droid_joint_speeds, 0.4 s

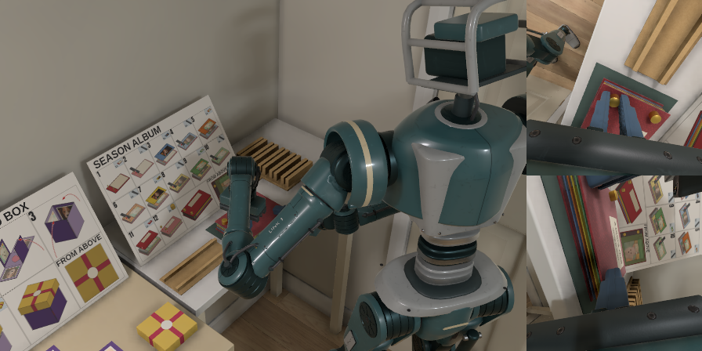R joints 34 -11 -98 78 -38 -53 -6, 342 281 43, 70 65 -29, 21 20 96, 0. L joints -21 48 15 124 -129 101 153, 285 394 45, 1 0 -100, 68 73 1, 15. Torso joints 474. Base. Camera -865 652 1155, 76 -21 -62, -26 -96 0

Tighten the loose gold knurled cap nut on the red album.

[0.00, 0.00, 0.00, 0.00, 0.00, 0.00, 0.00, 1.00, -0.08, 0.25, -0.07, -0.02, 0.18, -0.21, -0.88, 1.00, 0.000, 0.000, 0.000, 0.000]
